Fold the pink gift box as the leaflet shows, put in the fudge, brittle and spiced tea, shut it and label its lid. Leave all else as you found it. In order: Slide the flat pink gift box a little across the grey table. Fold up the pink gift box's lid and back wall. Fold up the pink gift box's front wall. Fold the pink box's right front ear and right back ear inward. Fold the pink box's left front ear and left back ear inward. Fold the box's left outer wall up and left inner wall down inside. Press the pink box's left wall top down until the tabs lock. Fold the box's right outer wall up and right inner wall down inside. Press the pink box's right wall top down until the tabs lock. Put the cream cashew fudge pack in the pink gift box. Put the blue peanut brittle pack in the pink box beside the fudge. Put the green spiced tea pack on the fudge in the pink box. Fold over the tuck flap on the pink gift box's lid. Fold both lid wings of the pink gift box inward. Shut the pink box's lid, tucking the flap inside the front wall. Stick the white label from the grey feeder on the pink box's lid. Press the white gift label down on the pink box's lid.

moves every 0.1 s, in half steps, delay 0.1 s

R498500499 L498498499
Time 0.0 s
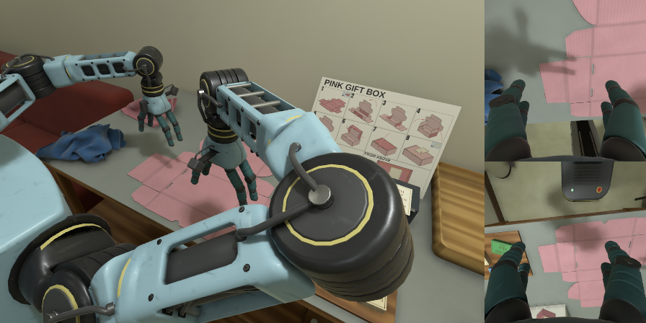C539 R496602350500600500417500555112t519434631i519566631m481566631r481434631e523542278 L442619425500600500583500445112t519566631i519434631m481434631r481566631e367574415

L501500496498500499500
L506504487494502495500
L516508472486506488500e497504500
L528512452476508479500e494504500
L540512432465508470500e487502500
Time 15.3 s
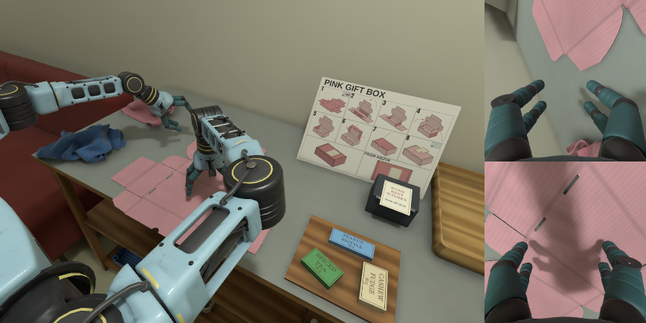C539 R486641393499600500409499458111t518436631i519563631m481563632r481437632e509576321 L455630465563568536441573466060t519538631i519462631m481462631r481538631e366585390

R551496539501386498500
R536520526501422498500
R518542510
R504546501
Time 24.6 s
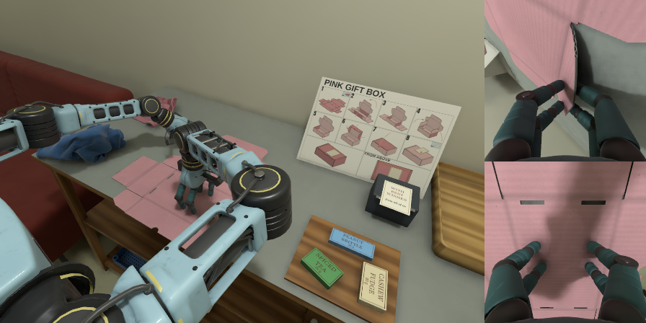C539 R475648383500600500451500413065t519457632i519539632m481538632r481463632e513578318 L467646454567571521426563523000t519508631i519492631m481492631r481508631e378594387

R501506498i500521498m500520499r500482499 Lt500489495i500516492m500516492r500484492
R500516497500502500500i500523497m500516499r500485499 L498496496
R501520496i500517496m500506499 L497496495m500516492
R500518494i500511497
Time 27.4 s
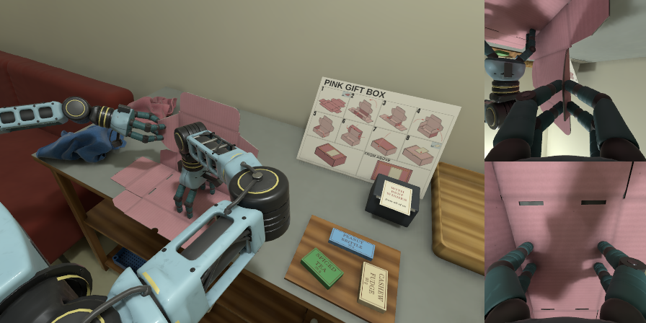C539 R475649383500600500450500413093t518446631i519555631m481554631r481445631e513579318 L446613421594534509486511598000t519505630i519491632m481494630r481509630e328594378

L545508570450496515500t500502500i500498500m500498500r500502500e586494547
L544518572449494514500t500504500i500496500m500496500r500503500e594504541
Ri500494501 L542528570448492511500t500509500i500492499m500492500r500508500e601506536
L541534569450488510500t500512500i500491499m500490500r500510500e603504530
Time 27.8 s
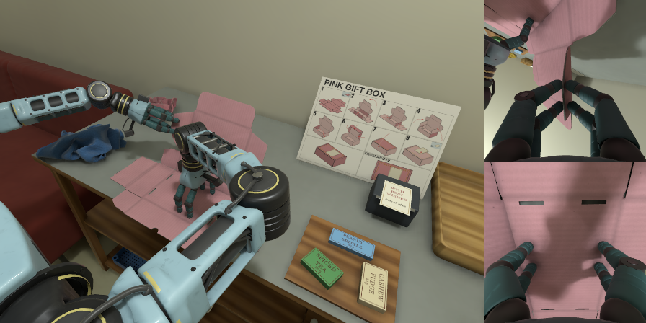C539 R475649383500600500450500413092t519446631i519555631m481554631r481446631e513579318 L454616433590543499482541590007t519510630i519487632m481490631r481513631e345595385

L539538565451486508500t500508500i500494499r500510500
L534540558457484508500r500508500
R503510497t500500501r500503501 L529540546464484506500r500505500
R504490495 L519530530476486503500i500502500m500501500r500500499
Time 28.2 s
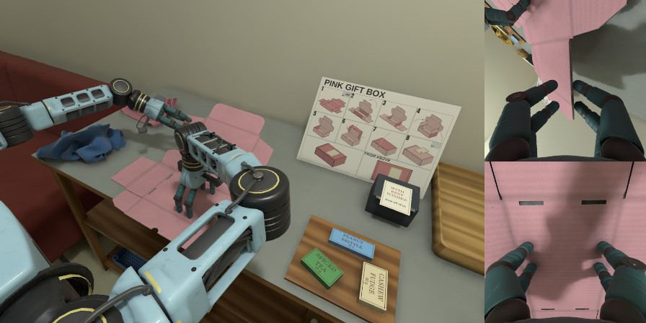C539 R475649383500600500450500413092t519446631i519554631m481554631r481446631e513579318 L460623444589545493474563573021t519518631i519481631m481483631r481524631e363595388

R523476485 L514520515487490500500t500497499i500507498m500506498r500492498
R564470465i500497501m500501500r500501500 L510512506494494498500t500493498i500512496m500512496r500486496
R602478445500500500500t500500499i500502499m500498500r500499499e566484433 L513508498498494496500t500491497i500515494m500514494r500483495
R627490432i500504499m500497500r500498499e573490415 L515508495501494496500t500494498i500509496m500509497r500489497
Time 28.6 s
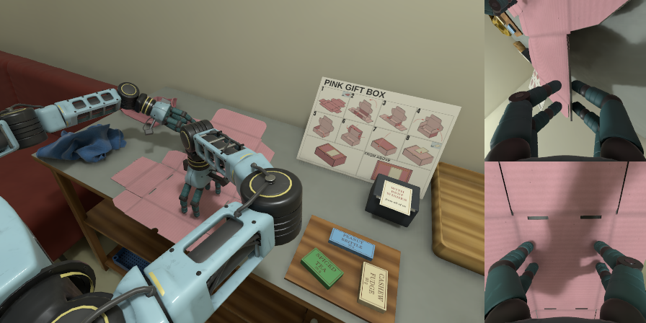C539 R485645378500600501450501414088t519446632i519550632m481557631r481448631e520576311 L462627446590544494472568568005t519512629i519491628m481492628r481513628e367597388

R633496427e567494410 L519508493504494495500t500506502i500491503m500490503r500505503
R632500426e560498402 L518510494502494494500t500508503i500486505m500486505r500509504
R621506430r500499500e547502411 L515510495t500507503i500486505r500510504
R596516443i500501500 L510506495i500494502m500494502r500504502
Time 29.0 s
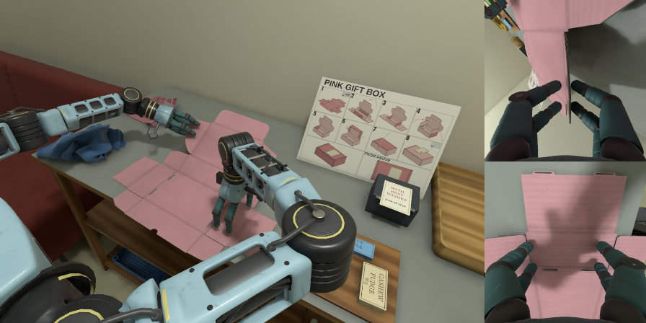C539 R508645365500600501450501413091t519446631i519553631m481554631r481447631e532576293 L466628446591541497471568568019t519518631i519482631m481483631r481518631e367599387

R568524461 L504502495501498498500i500499500m500499500
R538530477 Lr500499500
R518530489
R505520494
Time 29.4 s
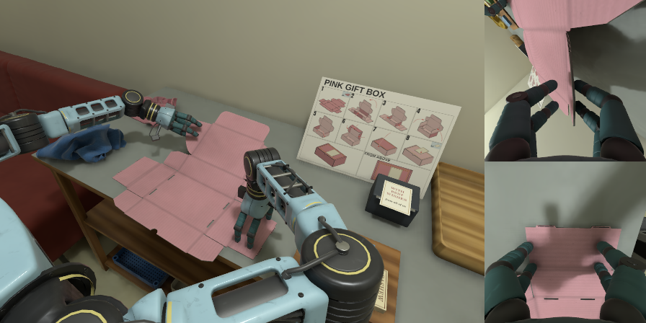C539 R517649360500600500450500413092t519446631i519554631m481555631r481446631e534577287 L466629445591540498471568568021t519519631i519481631m481482631r481519632e367599387

Lt500499500i500501500
hold
Rr500501501
Rt500500501
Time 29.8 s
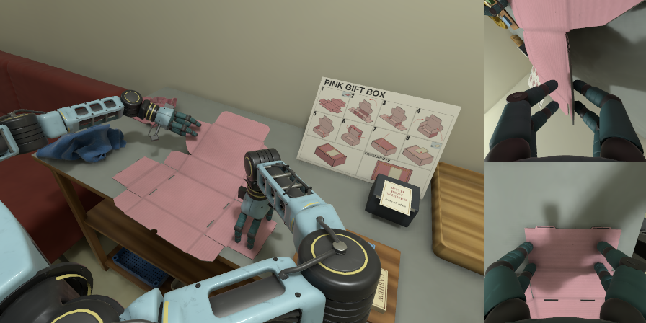C539 R517649360500600500450500413092t519446631i519554631m481554631r481445631e534578287 L466629445592540498471568568019t519518631i519482631m481482631r481519632e367600387

hold
Lt500496500i500504500m500503501r500495500
Rt500501500i500501501 L508504499497500500500t500494500i500505500m500504501r500493500
L517512499493500499500t500494500i500505500m500504500r500493499
Rm500500501r500501501 L523518498489498498500t500494500i500505500m500506500r500500499
L522520495489498498500t500494500i500505500m500506500
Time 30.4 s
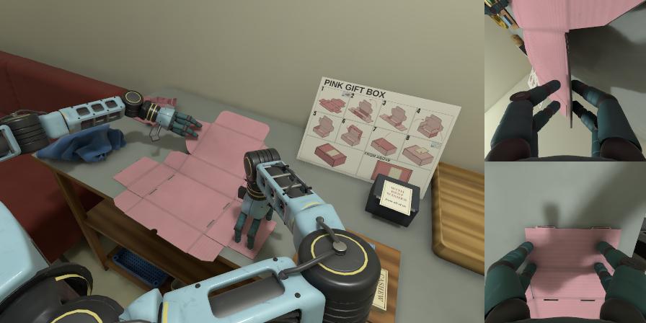C539 R517649360500600500450500413092t519446631i519554631m481554631r481446631e534578287 L467630446592540497472570566009t519512631i519487631m481486631r481513632e371600387

Rm500499501r500501501 L517514496t500494500i500505500m500505500
Lt500499500i500505500m500506500
L505500497497500500500i500505500m500506500
L503498497500500500500t500494498i500505498m500505498r500495499
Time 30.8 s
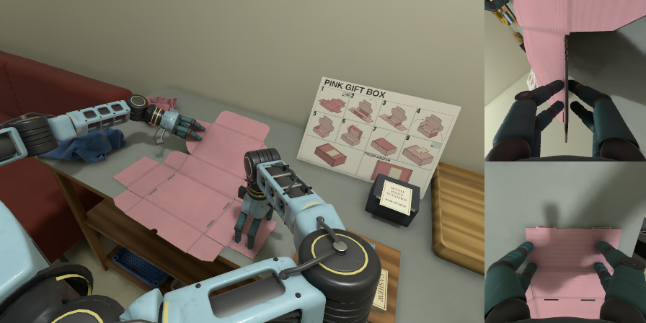C539 R517648360500600500450500414092t519446631i519554631m481554631r481446631e534578287 L470632445592539496472573562001t519509632i519492631m481492632r481516631e374601386

L494478482516508500500t500488494i500510494m500510494r500487495
Rm500499500 L482452463534518500500t500483492i500516491m500516491r500481492
Rr500501500 L472432444547528501500i500516491m500515491e413480507
L465430436551532502500r500488494
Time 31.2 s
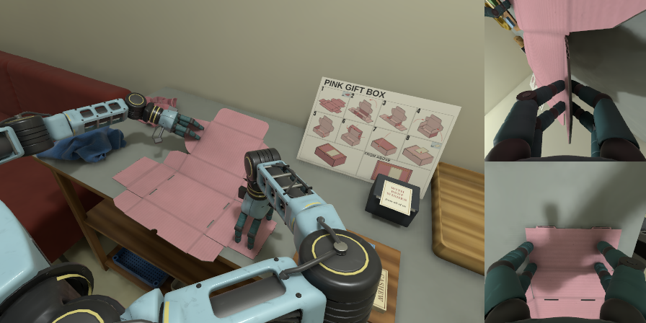C539 R517648360500600500450500413092t519446631i519554631m481555631r481446631e534578287 L468627442592539495477564573000t519507631i519493630m481495630r481509629e364600387

Rm500498500 L460438426553532503500i500517491m500513494r500488495
L457448421554530504500i500519490m500512494
Ri500499501 L455460417553534506500
Rm500496501 L457472418549538508500
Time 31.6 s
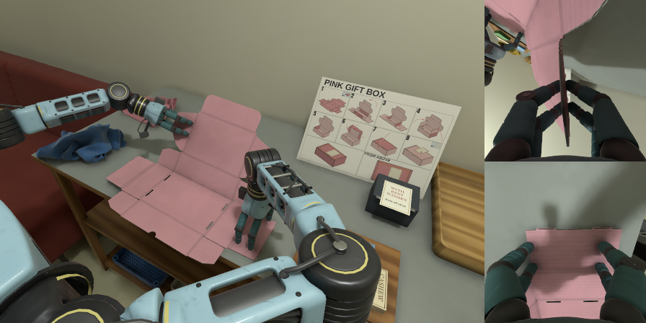C539 R517649360500600499451499413093t518447631i519555631m481556631r481447631e534578287 L460616429590542493491535593000t519506631i519492631m481496629r481510629e347596386

Rt501499500 L459484422543544508500e452482488
Ri500498500m500496501 L460492426539548510500
Rt501499499m500495501r500499500 L462502428539548513500i500519489m500510495r500487494
L463510429538548517500
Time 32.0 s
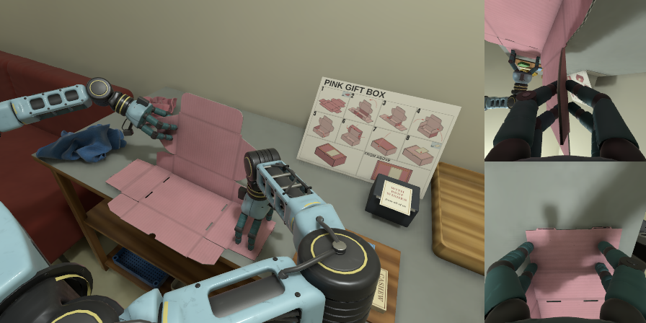C539 R517649360500600499451499413093t519446631i519555631m481556631r481447631e534578287 L451613415586548484515507599000t519506631i519492631m481496629r481510629e339593384

Ri500497501 L468516436538548520500
Rm500495501 L472516447536548520500t500487493m500513494r500489496
Rm500494501 L478518455534548524500
L480522459535546527500
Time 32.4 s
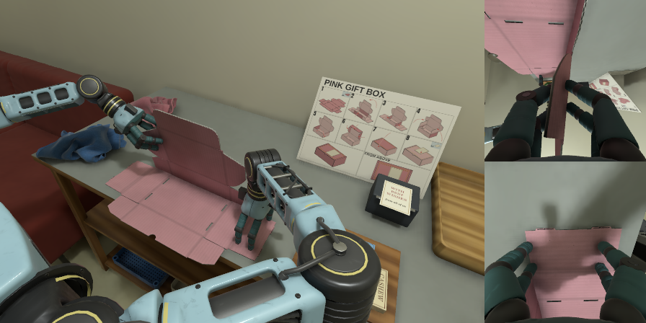C539 R517649359500600499451499413093t519445630i519555631m481555631r481446631e534578287 L444616404574562474544486589000t519506631i519492631m481494630r481508627e337591383

Rt500500501 L481526460538542530500i500520488r500492497
Ri500497501 L482530463541538529500
L485532466543534529500m500516492r500495499e513476509
Rt500501501m500494502 L485534469548530528500e508476507
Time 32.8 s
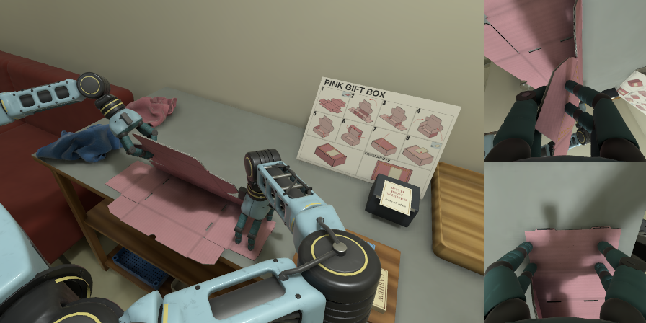C539 R517649359500600499451499413093t519445631i519554631m481555631r481446631e534578287 L440620396556579474568474569000t518507631i519492631m481492631r481505626e339589385

Ri500497502 L485538471551526530500m500518491r500498501e510484506
Rm500494502 L487540473552520529500e513488506
Rt500502500 L492532482539512523500
L495520493520504514500i500518490
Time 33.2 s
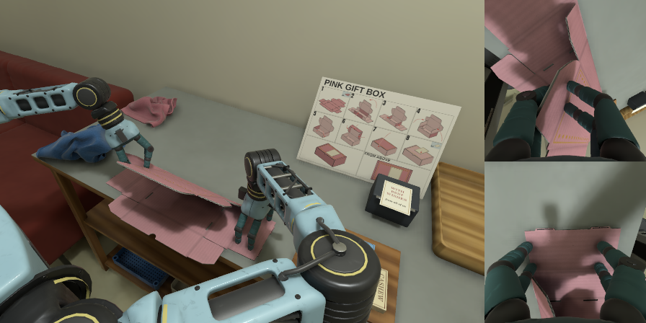C539 R517649359500600499450499413093t519445631i519554631m481554631r481446631e534578287 L437626390541591492582467546000t517509632i519494630m481491632r481506627e340586385

Ri500497501m500494501
Lt502483492i500516491m500520489r500498500
hold
hold
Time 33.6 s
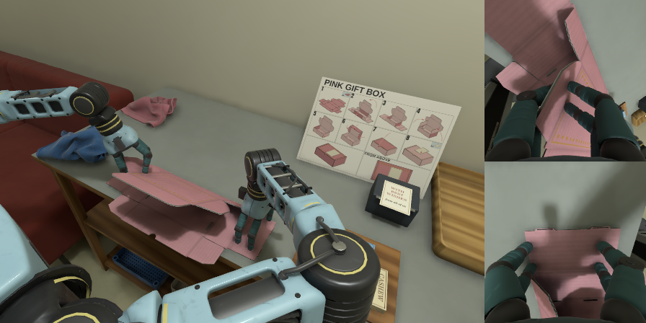C539 R517649359500600499450499413093t519445631i519554632m481554631r481446631e534578288 L437627390539592496584466542000t517509632i519494630m481491632r481506627e340586385

Rt500502501
Rr500500501 Li499516491m499520489r499498501
Ri500497500
Rt500503500 Li499516491m499521489r499499501
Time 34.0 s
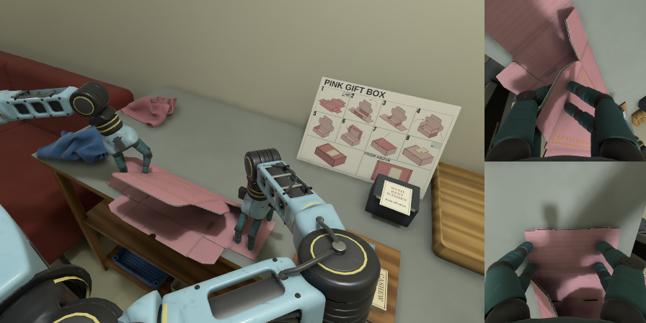C539 R517649359500600499450499413093t519445631i519554632m481554631r481446631e534578287 L437627390539592496584466542000t517509632i519494630m481491632r481506627e340586385

hold
Rm500493501r500501500 Li499516491m499521488r499499501
Li499516491m499521488r499499501
Lt503482491i499516491m499521488r499499501
